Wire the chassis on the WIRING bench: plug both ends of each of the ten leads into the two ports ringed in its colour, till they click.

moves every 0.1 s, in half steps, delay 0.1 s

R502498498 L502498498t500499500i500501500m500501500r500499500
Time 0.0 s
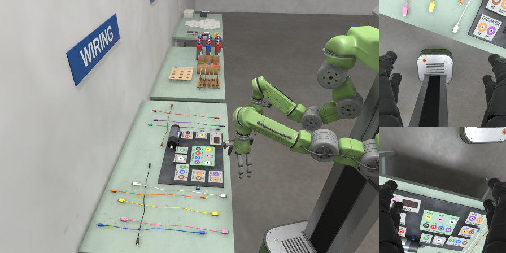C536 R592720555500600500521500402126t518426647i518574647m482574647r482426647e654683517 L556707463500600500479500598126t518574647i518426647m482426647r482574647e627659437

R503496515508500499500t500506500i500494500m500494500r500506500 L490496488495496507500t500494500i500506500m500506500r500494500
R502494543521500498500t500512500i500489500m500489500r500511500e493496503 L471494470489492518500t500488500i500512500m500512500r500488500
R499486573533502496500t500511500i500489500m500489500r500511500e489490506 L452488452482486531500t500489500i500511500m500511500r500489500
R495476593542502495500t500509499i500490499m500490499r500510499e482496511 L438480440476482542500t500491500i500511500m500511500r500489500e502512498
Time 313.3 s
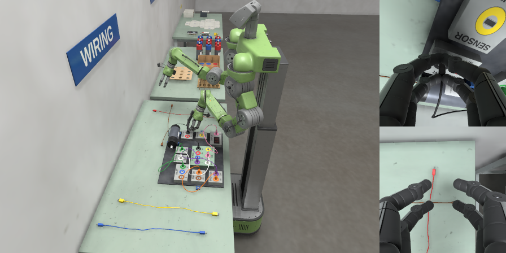C536 R453722688459591503509500600030t518477647i518523646m482523647r482477647e545692656 L504763605463592490529501404000t518502645i518494646m482491647r482507646e564718544

hold
hold
L503500496t500464470i500550452m500551452r500450452
L502498498t500473480i500541467m500542467r500459467
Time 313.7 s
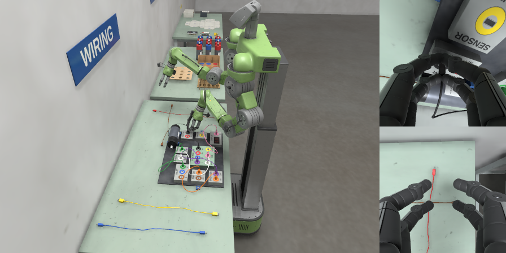C536 R454722688459591503509500600030t518477647i518523646m482523647r482477647e545692656 L504763605463593490529501404000t518502645i518494646m482491647r482507646e564718544

Lt500493494i500516490m500518489r500484490
L502496498t500510500i500494499m500497499r500505499
L502494498t500511501i500491500m500494500r500508500
L502488498i500491502m500493501r500509501
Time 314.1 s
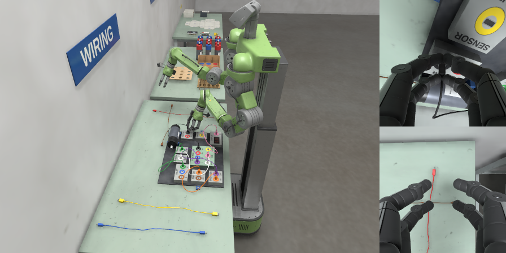C536 R453722688459591503509500600030t518477647i518523646m482523647r482477647e545692656 L504763605464593490529501404000t518508645i518493645m482490646r482509645e564717544

L502480498t500504501m500495501r500506501
L502470498i500498501m500498501r500502501
L500456498
L498446500500498500500m500501500r500499500
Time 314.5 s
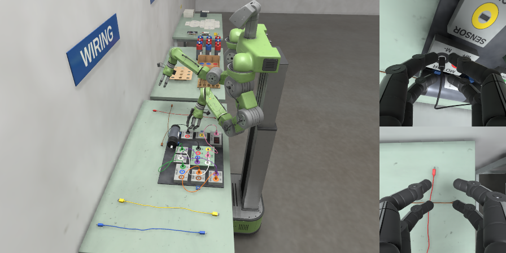C536 R453722688459591503509500600030t518477647i518523646m482523647r482477647e545692656 L505758605464593490529501404013t518514646i518486647m482485647r482515647e564716545

L483456503500490498500
L462470505499478494500
L435470502502462490500
L415464499506450487500
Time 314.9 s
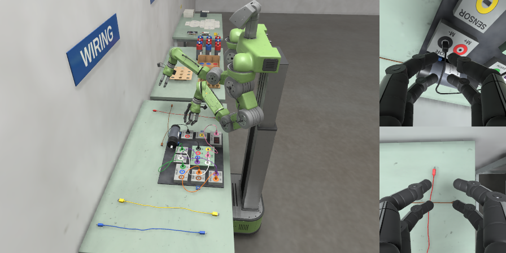C536 R454722688459591504509500600030t518477647i518523646m482523647r482477647e545692656 L499750605468594486540500408013t518515646i518486647m482485647r482515647e560712550

L408462489511444486500
L413464478510442488500
L418468469512442490500
L423472463514442492500t500503500i500497500m500497500r500503500e434462514
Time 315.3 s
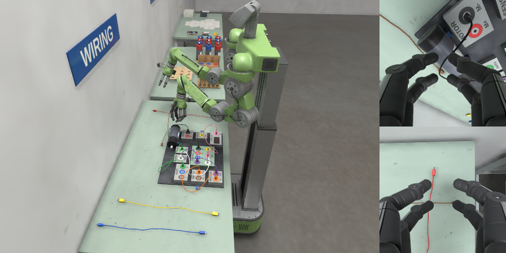C536 R453722689459591503509500600030t518477647i518523646m482523647r482477647e545692656 L480742603485597483574499433013t518515646i518486647m482485647r482515647e546702562

L429474456516442493500i500496500e436470504
Re500500500 L432476451515442495500t500503500r500503500e442468495
L435480445515442497500
L438480442517442497500
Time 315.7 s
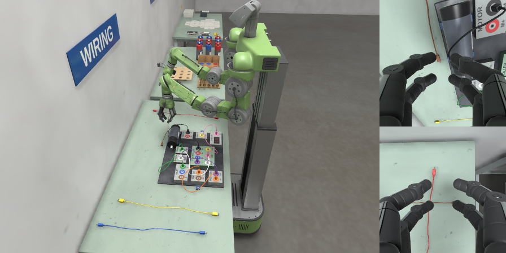C536 R453722688459591503509500600030t518477647i518523646m482523647r482477647e545691655 L464737594497599490596499470020t518518646i518482647m482483647r482518647e533694563

L440480438518444499500
L445480433518444501500
L450484430516442503500
L453484426515442505500
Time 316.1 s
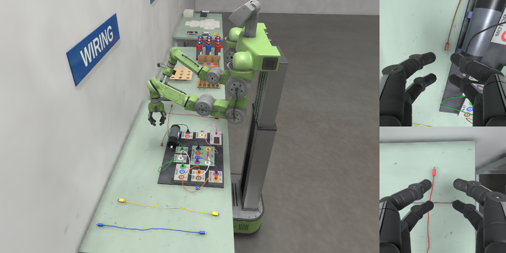C536 R453722688459591503509500600030t518477647i518523646m482523647r482477647e545691655 L451733580501600502599499513020t518518646i518482647m482482647r482518647e524688558

L457486423515442507500
L462486420515442509500e497506463
L469488417514442511500e503510464
L473488416512444512500e508510465
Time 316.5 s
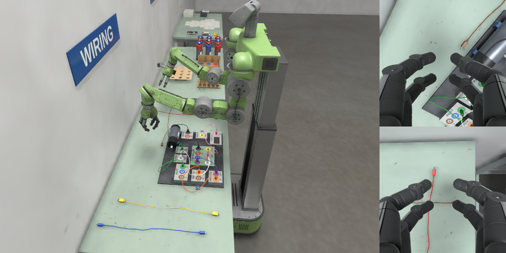C536 R453722688459591503509500600030t518477647i518523646m482523647r482477647e545692655 L442731564493599513584499554020t518518646i518482647m482482647r482518647e521687550

Re498498502 L478490411512442512500e512512466
L484490410512442514500
L493492405510442514500
L499492404505442515500
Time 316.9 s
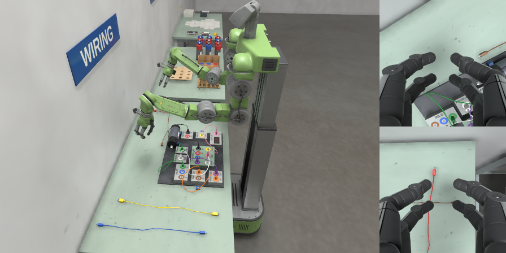C536 R453722688459591503509500600030t518477647i518523646m482523647r482477647e545692656 L436729545477596515554499584020t518518646i518482647m482482647r482518647e524689542

L510494400505442517500
L520494402503446517500
L520496424502460513500
L517498454499476506500
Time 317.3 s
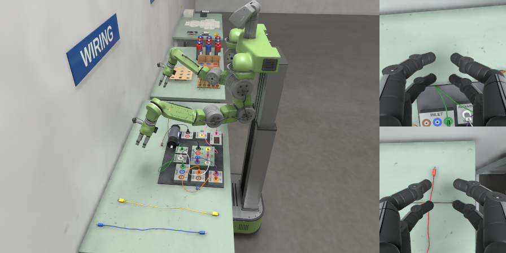C536 R453722688459591503509500600030t518477647i518523646m482523647r482477647e545692656 L438727526463593508520499598020t518518646i518482647m482482647r482518647e533693537

L510500481500488502500
hold
L500498500
hold
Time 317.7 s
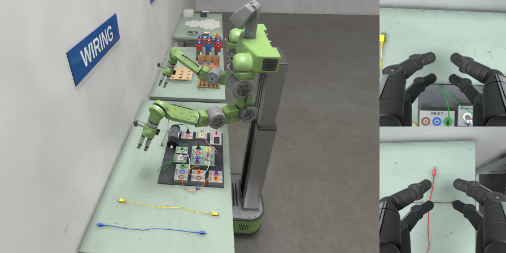C536 R453722688459591503509500600030t518477647i518523646m482523647r482477647e545692656 L439727520460591504508499600020t518518646i518482647m482482647r482518647e536694537

hold
R504488501e498490500 L504488501e500490500
R502472500e498472502 L502472500e500474500
R502458500e498460502 L502458500e498460500
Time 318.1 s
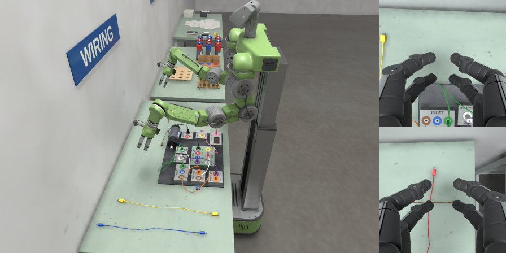C536 R453720688459591504509500600030t518477647i518523646m482523647r482477647e545691656 L439726520460592504508500600020t518518646i518482647m482482647r482518647e536693537

R502454498e498456500 L502454500e498456500
R502458498e498458500 L502458500e500458500
R502472500e498470500 L502472500e500472500
hold
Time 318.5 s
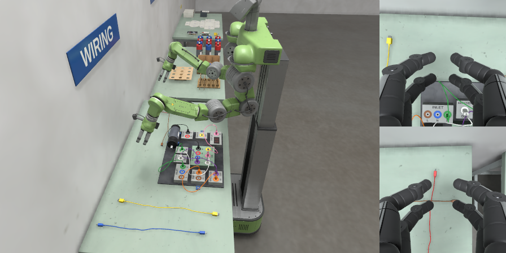C536 R453711688459591504509500600030t518477647i518523646m482523647r482477647e545682656 L439717520460591504508500600020t518518646i518482647m482482647r482518647e535684537

L502498500
hold
hold
hold
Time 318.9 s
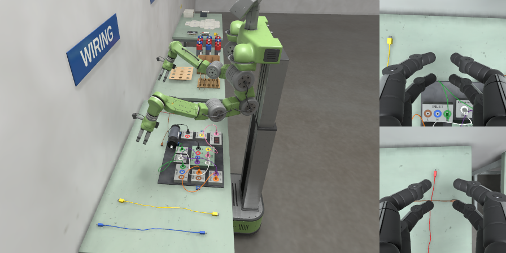C536 R453711688459591504509500600030t518477647i518523646m482523647r482477647e545681656 L439716520460592504508500600020t518518646i518482647m482482647r482518647e535683537

B501503500
B506512500
B513526500
L498504491500500500500 B518537500
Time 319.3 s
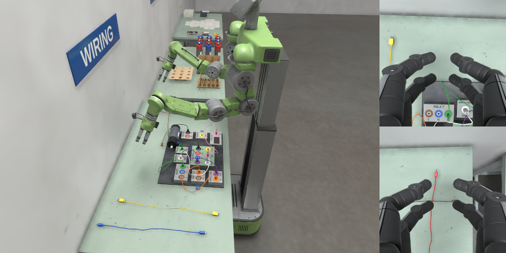C536 R452711687459591503509501600030t518477647i518523646m482523647r482477647e544681654 L438715519460591503508500600020t518518646i518482647m482482647r482518647e534683535

B519538500
B514529500
R504498501 B507514500
hold
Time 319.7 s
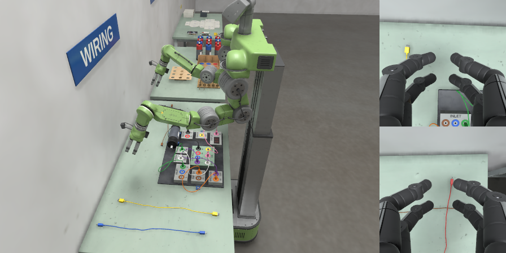C536 R442711669460591504509499600030t518477647i518523646m482523647r482477647e535681640 L428718501461592504508499600020t518518646i518482647m482482647r482518647e526683521

hold
hold
hold
hold
